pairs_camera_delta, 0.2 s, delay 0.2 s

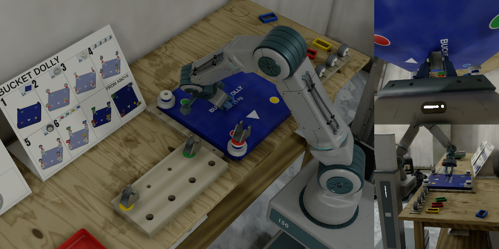R 114 -72 1638, 44 26 86, -68 -54 51, 32. Base. Camera 1200, 1 -69 -72

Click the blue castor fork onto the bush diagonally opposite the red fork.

position x=+2 y=-42 z=-34 rotation rx=-1.2 ry=+4.0 rz=+7.0 grip=-14 | base forward=+0 left=+0 turn_left=+0.0
